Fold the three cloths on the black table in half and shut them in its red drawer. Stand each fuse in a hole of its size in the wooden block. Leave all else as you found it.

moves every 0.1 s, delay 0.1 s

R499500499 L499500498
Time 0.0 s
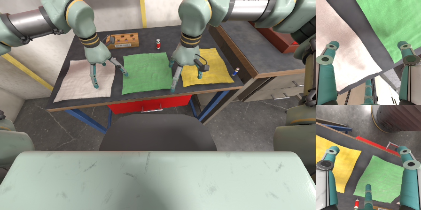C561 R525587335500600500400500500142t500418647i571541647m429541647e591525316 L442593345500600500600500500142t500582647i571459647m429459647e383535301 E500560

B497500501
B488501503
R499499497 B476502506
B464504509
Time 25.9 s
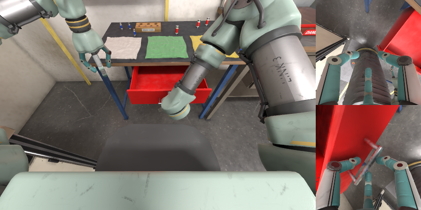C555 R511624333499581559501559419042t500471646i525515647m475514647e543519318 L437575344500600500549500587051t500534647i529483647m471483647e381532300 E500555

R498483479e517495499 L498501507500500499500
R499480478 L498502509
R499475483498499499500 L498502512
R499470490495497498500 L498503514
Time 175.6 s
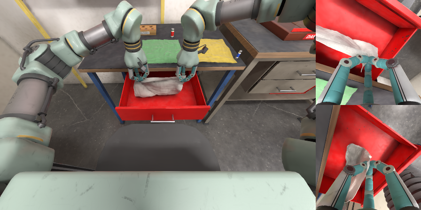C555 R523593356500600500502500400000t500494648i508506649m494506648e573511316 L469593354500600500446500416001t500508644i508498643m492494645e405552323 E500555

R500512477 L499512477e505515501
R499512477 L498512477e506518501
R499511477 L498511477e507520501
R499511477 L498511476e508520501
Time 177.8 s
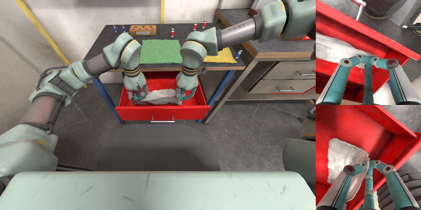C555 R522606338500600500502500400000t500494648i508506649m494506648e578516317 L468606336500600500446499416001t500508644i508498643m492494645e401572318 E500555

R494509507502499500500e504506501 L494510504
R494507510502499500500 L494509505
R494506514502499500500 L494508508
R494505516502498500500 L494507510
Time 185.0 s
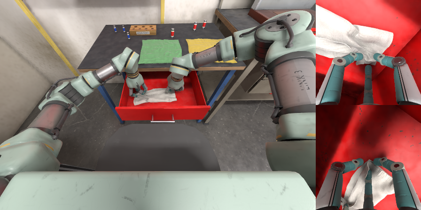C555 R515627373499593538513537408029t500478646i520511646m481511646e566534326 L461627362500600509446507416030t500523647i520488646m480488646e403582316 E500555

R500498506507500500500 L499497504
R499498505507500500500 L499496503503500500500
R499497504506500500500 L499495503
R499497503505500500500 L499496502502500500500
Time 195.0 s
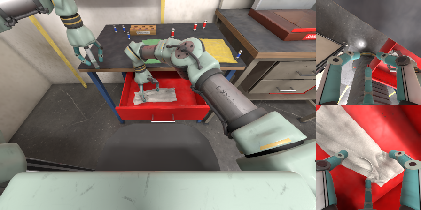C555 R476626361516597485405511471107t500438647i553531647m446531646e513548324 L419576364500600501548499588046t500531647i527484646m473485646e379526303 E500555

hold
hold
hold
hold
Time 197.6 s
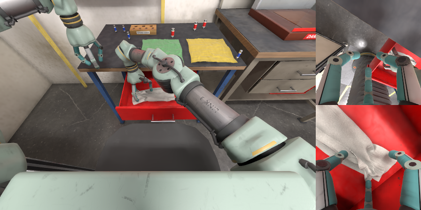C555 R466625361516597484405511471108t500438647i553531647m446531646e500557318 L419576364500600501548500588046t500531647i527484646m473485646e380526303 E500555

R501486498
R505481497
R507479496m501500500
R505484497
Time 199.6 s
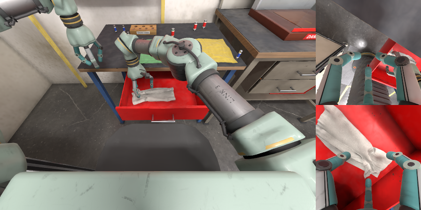C555 R469616360515598486405510470091t500447647i547527647m454527646e510547323 L419576364500600501548499588037t500527646i523487645m477486645e380526303 E500555

R521472489508490510500i490494500m510494500 L503501501t500503501i503498501m497499501
R522470489509488511500t500504500i490494500m510494500 L504501502i504498502
R522470490507486510500t500508500i489494500m510494500 L504501502i505497502m496497502
R521471492505484508500t500512500i489494500m510494500 L505502502
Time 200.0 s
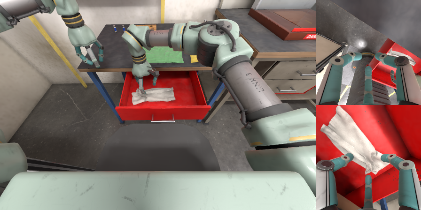C555 R476607357505600496408503460070t500453647i535520647m465520646e529538328 L420576365500600501548500588039t500528646i524486646m476487646e380526304 E500555

R520473495503482505500t500512500i494497500m505497500 L507502503
R519474497501480502500t500512500i495497500m504498500 L509503504
R518474499500479500500t500502499i497498499m503498499 L512503506
R518475499500478500500t500505498i489494497m510494497 L513503506
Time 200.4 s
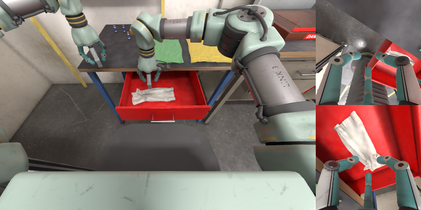C555 R482598356500600500418500442048t500467647i527516647m473516646e542532328 L423577366500600501548500588041t500529646i525486646m475485646e382526305 E500555

R517476500500478500500t500501500i498499500m501499500 L515503507
R517478500500478500500t500508499i493496498m506497498 L516503507
R516480502500479499500t500500501i504502501m497502502 L517504508
R515483502500479499500t500501500i499499500m502499500 L518504509
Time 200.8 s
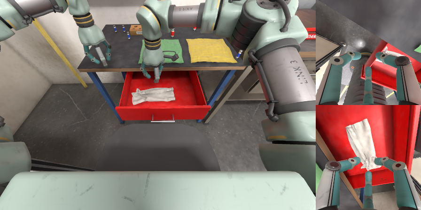C555 R488590357499600500435500424036t500471646i521512645m478513645e548526327 L428577369500600501548500588041t500529646i525486646m475485646e386526308 E500555

R514486502500479499500t500499501i505503502m497502502 L518504509
R514489503500479500500i503502501 L518504509500500500500
R514492504500478500500 L518504508
R513495505500478500500 L519504508
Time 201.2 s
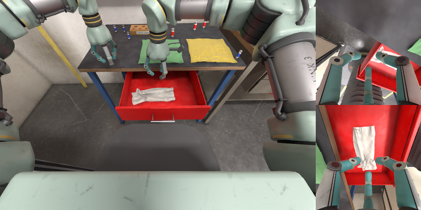C555 R493586358500600500454500411041t500471646i524514647m476514647e551521325 L434578372500600500548500588041t500529646i525486646m475485646e391526312 E500555

R513497507500478500500 L519504508
R513498509500479500500 L519504508
R513499512500479500500 L520504508
R513499515500479499500 L520504509
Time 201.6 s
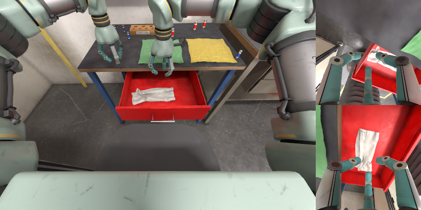C555 R497584360500600500477500403042t500471647i525515647m475514647e554520324 L440579375500600500548500588041t500529646i525486646m475485646e397527315 E500555

R513499518500479499500 L521504509
R513499519500478500500 L521504509
R513499521500478500500 L521504509
R514499523500478500500 L522504508
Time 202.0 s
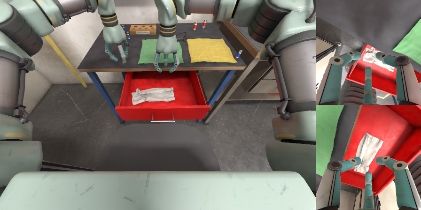C555 R502584366500600500500500400042t500471647i525515647m475514647e555520324 L447580378500600500548500588041t500529646i525486646m475485646e404527318 E500555

R513499525501479500500 L523505509
R513499527501479500500 L523505509
R512500528501479500500 L524505509
R512500530500478500500 L524505509
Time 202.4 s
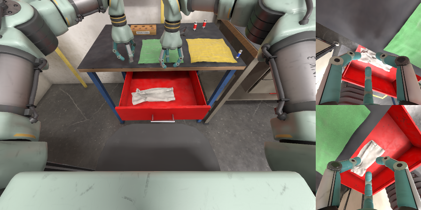C555 R506584374500600500523500403042t500471647i525515647m475514647e553521325 L454582382500600500548500588041t500529646i525486646m475485646e412528322 E500555

R511500529500479499500 L523505508
R510500527500481499500 L521505508
R507500523501485500500 L518504506
R505500518501488500500 L514503504
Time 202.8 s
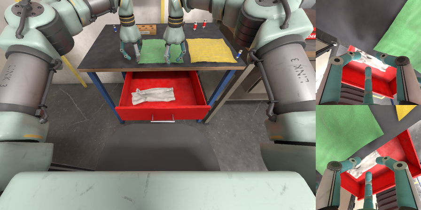C555 R510584384500600499544499410042t500471647i525515647m475514647e548523326 L462583385500600500548500588041t500529646i525486646m475485646e421529324 E500555

R503500511
hold
hold
hold
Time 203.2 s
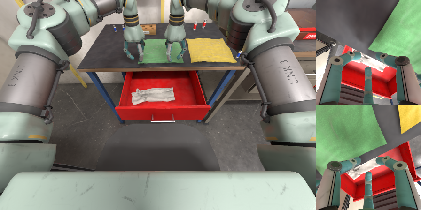C555 R511583388500600500552500414042t500471647i525515647m475514647e543525326 L465583387500600500548500588041t500529646i525486646m475485646e426530325 E500555

hold
hold
hold
R499500498
R499500497
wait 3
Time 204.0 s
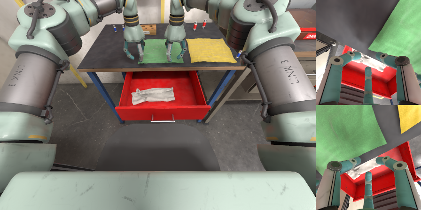C555 R511583387500600500552500414042t500471647i525515647m475514647e544525326 L465583387500600500548500588041t500529646i525486646m475485646e426530325 E500555

hold
B503498500
B512492500
R500501500 B523485501
L502504501499500500500 B529481501
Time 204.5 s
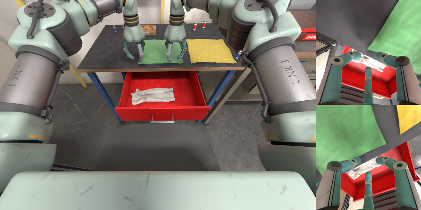C555 R511583388500600501552501414042t500471647i525515647m475514647e545525328 L465583388500600501548499588041t500529646i525486646m475485646e427530327 E500555

B526482501
B516489501
hold
hold
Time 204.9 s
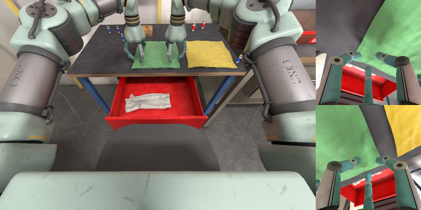C556 R522583384500600499550499413042t500471647i525515647m475514647e556521319 L476583384500600498550502587041t500529646i525486646m475485646e437526319 E500555

L499496488
hold
R502507501 L501507500
hold
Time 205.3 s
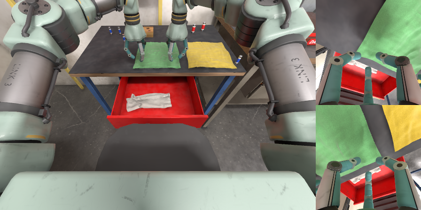C555 R520581384500600501551501414042t500471647i525515647m475514647e556521322 L474581383500600501549499587041t500529646i525486646m475485646e434527322 E500555

hold
hold
hold
R499500496
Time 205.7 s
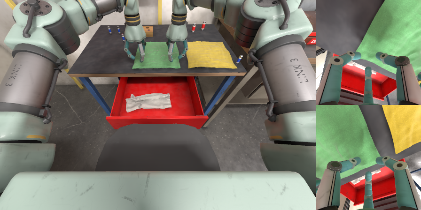C557 R517581385500600500550500413042t500471647i525515647m475514647e553520322 L471581384500600500550500587041t500529646i525486646m475485646e430526323 E500555

hold
hold
hold
R500506497 L499506497
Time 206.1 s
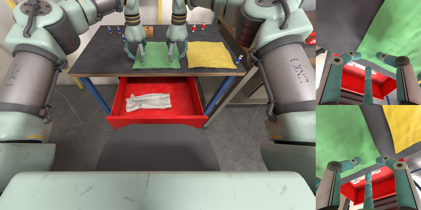C556 R519583382500600500550500413042t500471647i525515647m475514647e555523319 L473583382500600500550500587041t500529646i525486646m475485646e432529320 E500555

R500511498 L499512498
R500517499 L499517499
R500519500 L499519500
R500519499 L499519500
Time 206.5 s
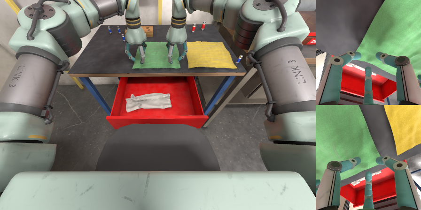C556 R519587382500600500550500413042t500471647i525515647m475514647e555524320 L473587382500600500550500587041t500529646i525486646m475485646e433530321 E500555

R500518499 L499519499
R500513498 L499513498
hold
hold
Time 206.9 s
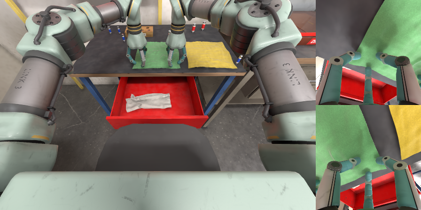C556 R520592383500600500550500413042t500471647i525515647m475514647e555528321 L473592383500600500550500587041t500529646i525486646m475485646e433534322 E500555

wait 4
R499499497
hold
hold
hold
R500500497
R500501497 L499501497
R500502497 L499502497
R500503497
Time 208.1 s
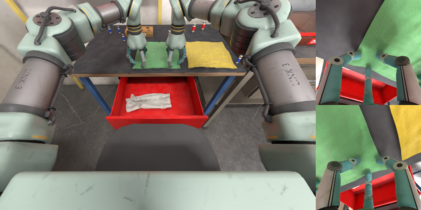C556 R520592383500600500550500413042t500471647i525515647m475514647e556528321 L473592383500600500550500587041t500529646i525486646m475485646e433534322 E500555

R499503497 L498502497
R499503497
L498502496
Rm499500500
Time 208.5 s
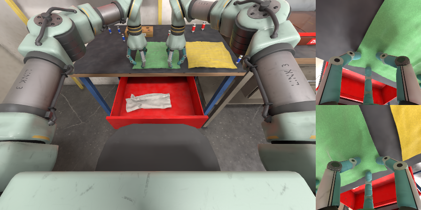C556 R520593383500600500550500413042t500471647i525515647m476515647e556529321 L473593383500600500550500587041t500529646i525486646m475485646e433534322 E500555

hold
L499502497
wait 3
Rm498500500 Lm499500501
hold
hold
R499502497t500508500i493496500m507496500 Lt500492500i494504500m506504500
Rt500512500i490494500m509495500 L499502497t500489500i490506500m510506500
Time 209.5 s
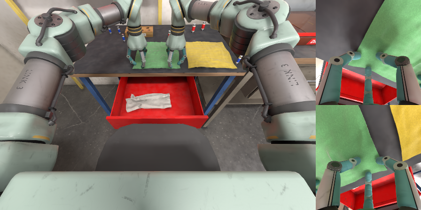C556 R520593383500600500550500413042t500471647i525515646m475514646e555529321 L473593383500600500550500587041t500529646i525486646m476485646e433535322 E500555

Rt500512500m510494500 Lt500489500
Rt500502499i495497498m503499499 Lt500498499i497501499m505503498
R497502497t500505498i490494496m507496497 Lt500495498i493504497m509506496
Rt500501500i497499499m501500500 L497502498t500499500i499500500m502502499
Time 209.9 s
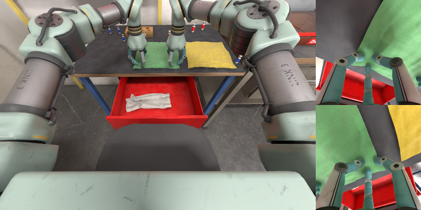C556 R520593383500600500550500413024t500482646i520512647m483510646e555529321 L474593383500600500550500587023t500518646i516491646m482488647e433535322 E500555

Rt500504499i495497498m504497499 Lt500496499i495503498m505504498
R499500497t500505498i494496497m506496497 Lt500495499i494503498m507504498
Rt500505498m506496497 Lm507504497
Ri495497498 L499501497m505503498
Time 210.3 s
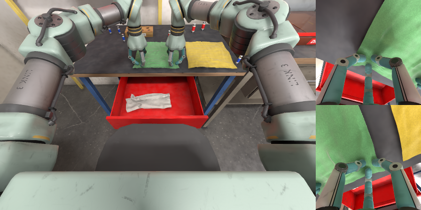C556 R519593383500600500550500413015t500486645i515508645m487507645e555529321 L473593383500600500550500587014t500515645i512493644m486492645e433535322 E500555

R500501497 L499501497t500498499i497502499m503502499
R500500496t500495503i504502504m495503504 L499500496t500504502i505497503m496498503
Rt500497502i504502503m496502503 Lt500502501i502499502m498499502
R499499497t500501500i499500500m502499500 Lt500498499i498501499m502501499
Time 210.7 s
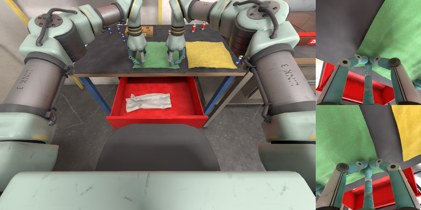C556 R520594383500600500550500413007t500488644i511506643m491505643e556529321 L473593383500600500550500587006t500512644i509495643m491495644e433535322 E500555

Rt500504498i495497497m506497497 Lt500496499i495503498m505502498
Li495503498m504502498
Rt500495502i503502503m495503503 Lt500505503i506497503m495497503
Rt500494503
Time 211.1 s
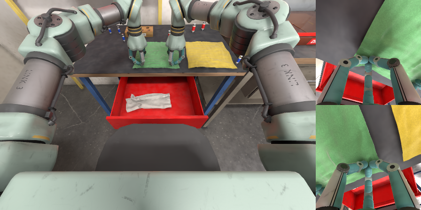C556 R519593383500600500550500413003t500490644i509505643m493504643e556529321 L473593383500600500550500587002t500510644i507496643m492495643e433535322 E500555

R500501497 L498501497
R500502497 L498502497t500504501
R500503497t500498501m497502501 L499503497t500503501m498499501
Ri503502501 L499503497t500504501m498499501
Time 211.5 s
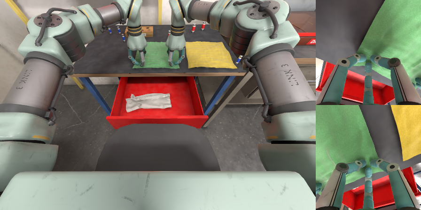C556 R519593383500600500550500413012t500485646i512507646m488507646e556529321 L473593383500600500550500587013t500515646i513493646m488493646e433535322 E500555

Rm496502501 Li502499501m497498501
Rt500497501
Ri503502501
Ri503503502m496502502 Lm497498502
Ri504503502 Li503498501m497498502
Rt500496501 Lt500504502i503498502
Lm496498502
Rm496503502
Ri504503502 Lm496498502
Rt500503501i498499502m501500502 Lt500496501i497502501m502501501
Rt500504501i497498501m503499501 Lt500495500i496502500m503502500
R499502497t500504500i496498500 L498502497t500494500i496503500m504503500
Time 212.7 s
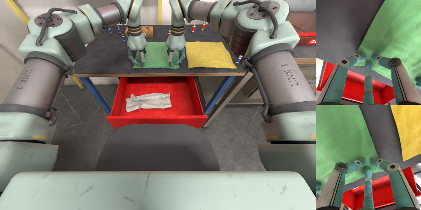C556 R520593383500600500550501413014t500484646i513507646m487507646e556529321 L473593383500600500550500587014t500516647i513493647m487492646e433535322 E500555

Rt500506500i494497500m505497500 Lt500493499i494504499m505503500
Rt500506499i498499499m506497499 Lt500494499i499501499m505503500
R500502498t500505500m501499499 L500502497t500494500m505503500
R500502498t500505500m500500499 Lt500495500i500500499m505503499
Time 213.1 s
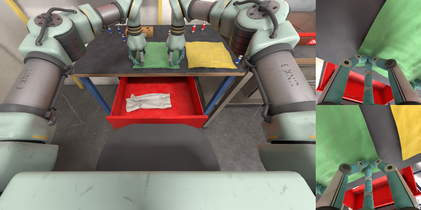C555 R520588387500600500550500414006t500490647i510506648m490506647e557524325 L474588387500600500549500587004t500508647i510494647m492495647e434530326 E500555

Rt500505500 L499502497t500495500m505504499
Rt500505500 Lt500494499m505505499
Rt500506499 L498502497m506505499
Rt500505497i494497497m506497497 L498502497t500495497i496503498m506505496
